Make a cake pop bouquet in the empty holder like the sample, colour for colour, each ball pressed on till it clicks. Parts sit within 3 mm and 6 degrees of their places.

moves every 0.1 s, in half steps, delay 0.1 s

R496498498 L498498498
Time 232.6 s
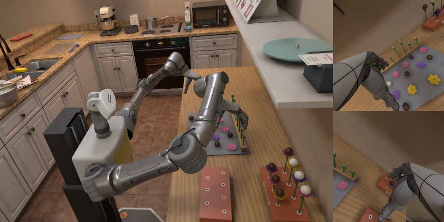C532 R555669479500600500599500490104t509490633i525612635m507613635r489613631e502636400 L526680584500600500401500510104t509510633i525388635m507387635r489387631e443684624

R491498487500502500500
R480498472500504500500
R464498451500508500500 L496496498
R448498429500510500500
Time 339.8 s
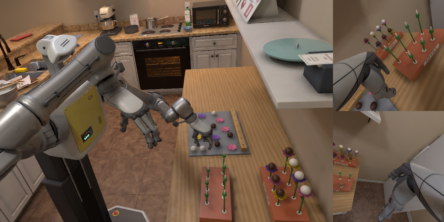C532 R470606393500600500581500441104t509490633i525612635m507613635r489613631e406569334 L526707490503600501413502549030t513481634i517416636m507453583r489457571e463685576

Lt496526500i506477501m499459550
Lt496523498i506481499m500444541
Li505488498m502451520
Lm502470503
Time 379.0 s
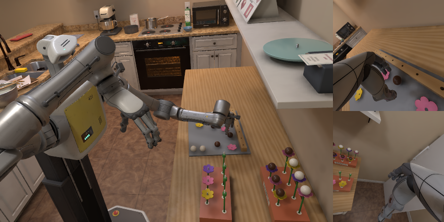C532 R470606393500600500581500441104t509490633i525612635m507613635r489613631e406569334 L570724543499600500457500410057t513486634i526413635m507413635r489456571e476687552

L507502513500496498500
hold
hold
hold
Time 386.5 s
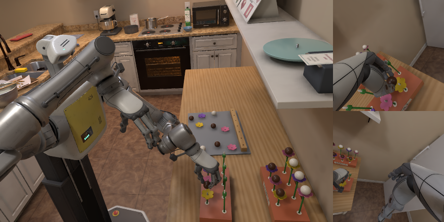C532 R470606393500600500581500441104t509490633i525612635m507613635r489613631e406569334 L521699424501600500413500549019t515470634i527435636m507434635r488453560e482685516

Lt498484495
Lt498484495
L500504500t498484495
L498516496t498484495
L499524494t497484495
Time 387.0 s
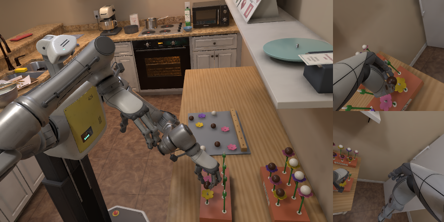C532 R470606393500600500581500441104t509490633i525612635m507613635r489613631e406569334 L521701423501600500413500549019t515470634i527435636m507434635r488453560e482685515

L498526496t497484495
L498522500t497484495
L498518502t497484495
L498510504t497484495
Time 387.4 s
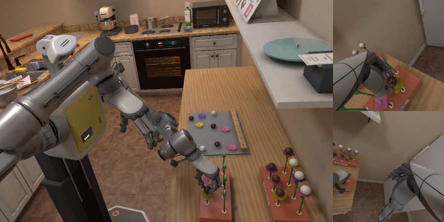C532 R470606392500600500581500441104t509490633i525612635m507613635r489613631e406569334 L521706422501600500413500549019t515470634i527435636m507434635r488453560e480687516

L500504504t497484495
Lt497484495
Lt497484496
Lt497484496
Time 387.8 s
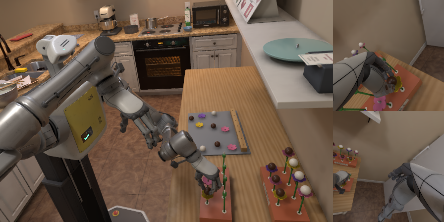C532 R470606393500600500581500441104t509490633i525612635m507613635r489613631e406569334 L521707422501600500413500549019t515470634i527435636m507434635r488453560e480688516

L496500504t497484496
L493506507t497484495m500504498
L495512510t497484495
L497514506t497484495
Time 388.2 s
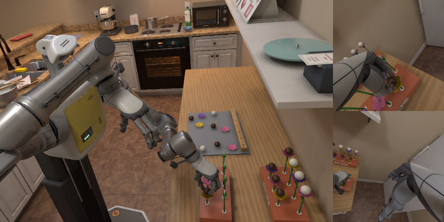C532 R470606392500600500581500441104t509490633i525612635m507613635r489613631e406569334 L521708423501600500413500549019t515470634i527435636m507434635r488453560e479688516

L498516504t497484495
L498522504t497483496
L500528504t497483496
L500534504502500502500t501483495m500505498
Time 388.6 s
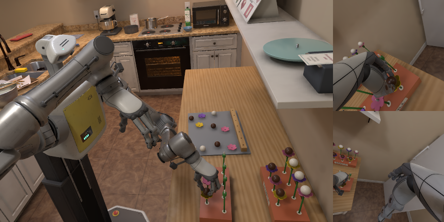C532 R469606393500600500581500441104t509490633i525612635m507613635r489613631e406569334 L521709423501600499413502549019t515470634i527435635m507435634r488453560e478689517

L500536504t501483495
Lt501482496
L499524506t501482496
L499508506t501482496
